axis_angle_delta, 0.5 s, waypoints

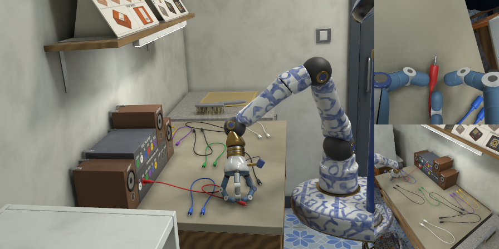R 357 365 10, -14 55 -82, 73 62 29, 24, tips 0 -20 132, 18 10 133, -17 10 132. Base. Camera 29 1586 687, 35 -89 -30, -94 -34 -8

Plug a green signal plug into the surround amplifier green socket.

position: 0.0 0.0 4.3; gripper: 2.5; thumb: 0.0 0.0 0.0; index: 0.0 0.0 0.0; middle: -0.1 0.0 0.1
base: 0.0 0.0 0.0
